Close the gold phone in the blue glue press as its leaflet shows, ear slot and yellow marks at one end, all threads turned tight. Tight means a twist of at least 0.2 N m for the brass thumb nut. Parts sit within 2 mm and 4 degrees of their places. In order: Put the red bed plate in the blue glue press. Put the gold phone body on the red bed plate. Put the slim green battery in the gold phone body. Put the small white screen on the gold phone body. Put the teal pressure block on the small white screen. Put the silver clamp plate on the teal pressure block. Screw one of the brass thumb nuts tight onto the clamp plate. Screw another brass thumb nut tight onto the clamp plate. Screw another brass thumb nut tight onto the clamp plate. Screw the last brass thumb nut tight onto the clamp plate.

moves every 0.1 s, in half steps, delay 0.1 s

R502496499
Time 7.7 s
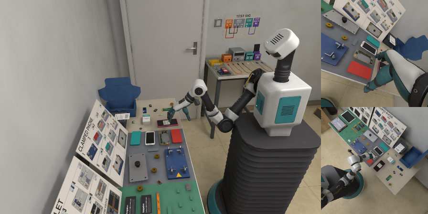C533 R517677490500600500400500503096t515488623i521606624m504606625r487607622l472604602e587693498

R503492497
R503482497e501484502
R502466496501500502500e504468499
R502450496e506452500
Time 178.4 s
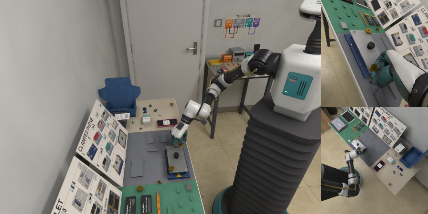C533 R516697456500600500423500437009t517531607i517568608m507543573r490541566l479539559e583643536

R503498497500528500500i505476485m500500497r500500497l501500497
R505498496500558500500t503523488i505475485m500500497r500500497l501500497
R506498498500578500500m500500497
R505498496501582502500t506523487m500500497r500500497l500500498
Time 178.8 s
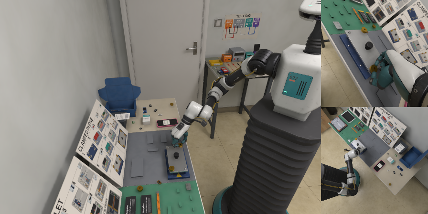C533 R515697456500600500413500451010t514529606i518565608m507543569r490540562l479539555e587650531

R505500496501582502500m500500497l500500498
R505500496501582502500t511523486m500500497r499501497l500501498
R503500497500582500500
R503500497502578499500t514523486m500501498r500501498l500501499
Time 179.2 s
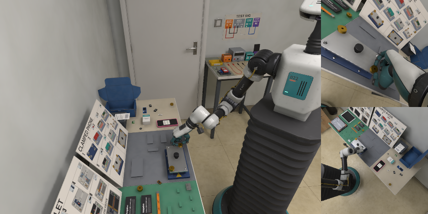C533 R516696455500600500400500509009t508530606i520565608m507544565r490541558l479540552e599668504

R503500497502554499500
hold
Rt517523485m500501499r499501499l500501499
hold
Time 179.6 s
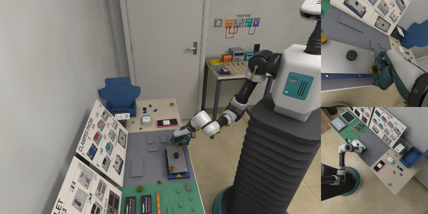C533 R516696455500600500407500536009t506530606i520565609m507545564r490541557l479540552e599670495

hold
Rt510513495i500485493
Rt499500500i500499500r501500500
Rt500497500i500502500
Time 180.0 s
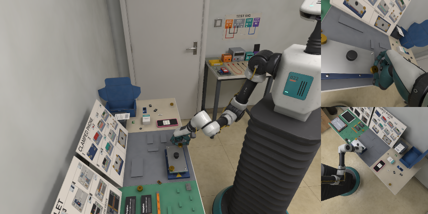C533 R516696455500600500407500536010t506531607i520565609m507545563r490542556l478541551e599670495

Rt500495500i501504500
Rt503493500i499507499m500499503r500499502l500499502
Rt506495500i498505499m500498507r500497503l500499503
Rt508498500i498502499m500498507r499499506l501497504
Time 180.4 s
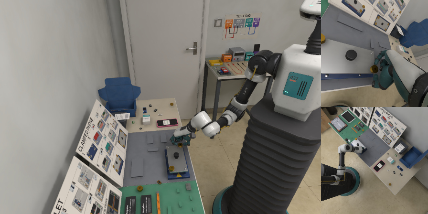C533 R516697455501600500407500538019t509524606i519571608m507544566r491540558l478540553e600670494

Rt506500500i498499500m500500506l501499505
Rt504500500m500500505r500500503
Rr500500502l500500503
Rt502500500r500500502
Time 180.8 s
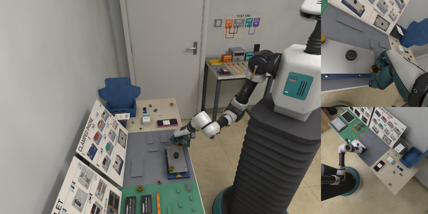C533 R516697455501600500407500538019t515523606i517570608m507543573r490540563l479539557e600670494

Rr500500502l500500502
Rr500500502
R502492499t500497500i499503500
R500468497500500503500
R496442493500500506500
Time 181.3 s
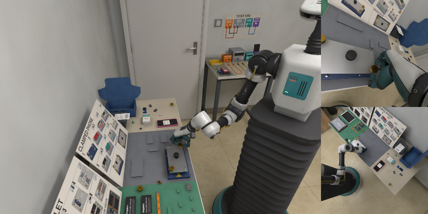C533 R516696455500600500407500538021t517522606i517572608m507543574r490540566l479539560e600670494

R483428480496494519500
R469432466493490535500
R456450454489486552500
R446466446486482561500
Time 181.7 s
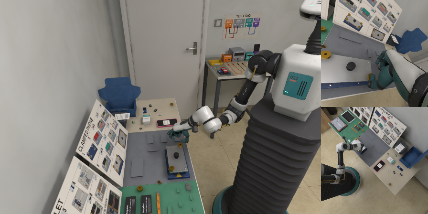C533 R511684451485599496407487534023t517521606i516573608m507543574r490540566l479539560e598670492

R445480444485480563500
R446484446484482561500
R454488452484484553500
R464492460486486543500
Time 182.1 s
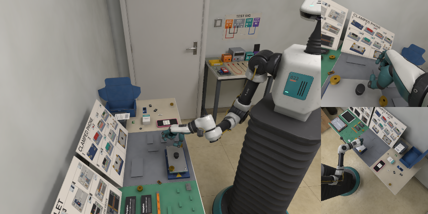C533 R499679440448584484416453527023t517520606i516573608m507543574r490540566l479539560e604671492

R475494474490490532500
R484496482494492521500
hold
hold
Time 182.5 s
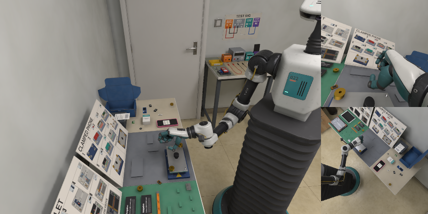C533 R493678435434571475425439524023t517520606i516573608m507543574r490540566l479539560e602671494

hold
hold
B503502500
B512507500
B524513499
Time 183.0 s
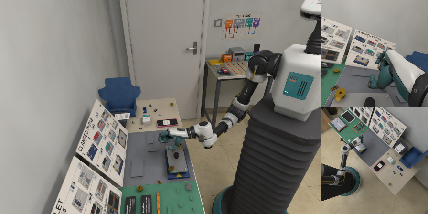C533 R493677435434571475425439524023t517520606i516573608m507543574r490540566l479539560e602671492

B532518499
B534519499
B529516500
R501496504 B517509500
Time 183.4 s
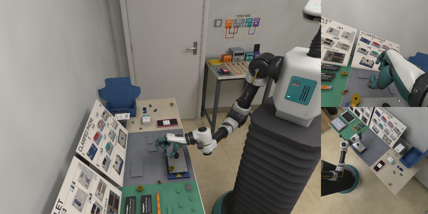C533 R489678419434571475425439524023t517520606i516573608m507543574r490540566l479539560e598671477

R503496513498500501500
hold
hold
hold
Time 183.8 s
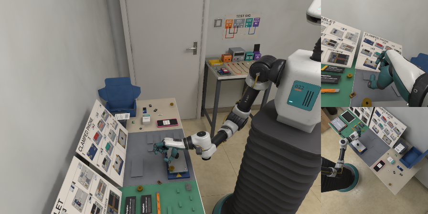C533 R488678419434571475425439525023t517520606i516573608m507543574r490540566l479539560e597670477

hold
hold
hold
hold
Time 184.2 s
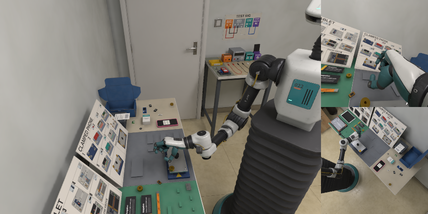C533 R488678417434571475425439524023t517520606i516573608m507543574r490540566l479539560e597671476

hold
hold
R500498497502500499500
R486506486505496488500
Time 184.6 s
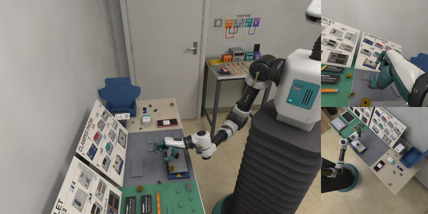C533 R488678418434571475425439524023t517520606i516573608m507543574r490540566l479539560e597671476

R470516473508492475500
R452526459515488461500
R442534450520486452500
R437536444523484449500
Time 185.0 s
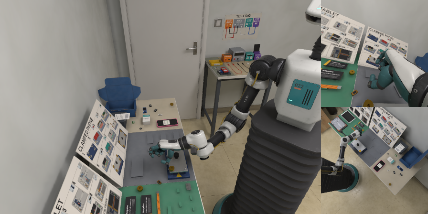C533 R482682413450583477414452516023t517520606i516573608m507543574r490540566l479539560e587669466

R437538444525482450500
R439538447528482453500
R445534450526484457500
R454528455524486464500
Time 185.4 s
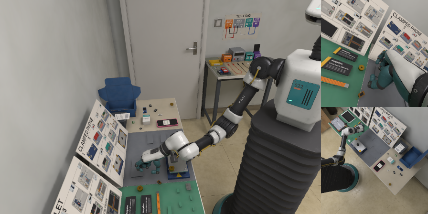C533 R470692402483598489402483500023t517520606i516573608m507543574r490540566l479539560e568659447

R466524466519490473500
R480520480513494484500
R494516492
R503510500502500499500
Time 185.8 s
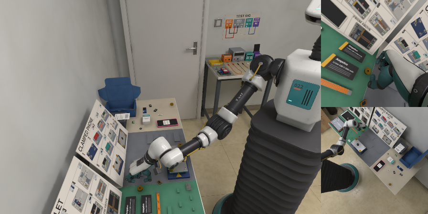C533 R464697397500600500400500492023t517520606i516573608m507543574r490540566l479539560e560650437

hold
hold
hold
R502496499
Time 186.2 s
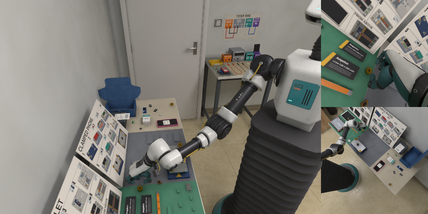C533 R464698397500600500400500492023t517520606i516573608m507543574r490540566l479539560e560650437

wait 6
R503494503
hold
hold
hold
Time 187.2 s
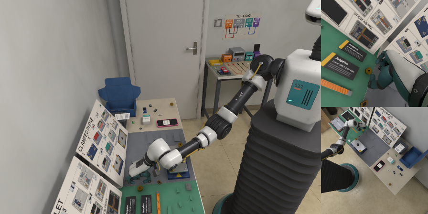C533 R464698397500600500400500492023t517520606i516573608m507543574r490540566l479539560e560650437

R503512500
R501526502501498502500
R504538502
R503536500
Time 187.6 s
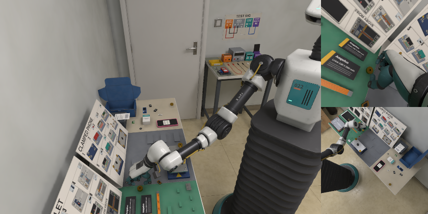C533 R464702397500600500400500492023t517520606i516573608m507543574r490540566l479539560e560650437

R503530500
R503520500
R503512500
R504508499
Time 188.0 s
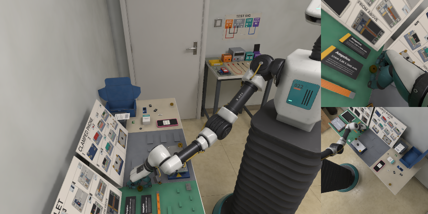C533 R464708397500600500400500492023t517520606i516573608m507543574r490540566l479539560e560649436

R503502500
hold
hold
R503496500t501506500i501495500
Rt501510500
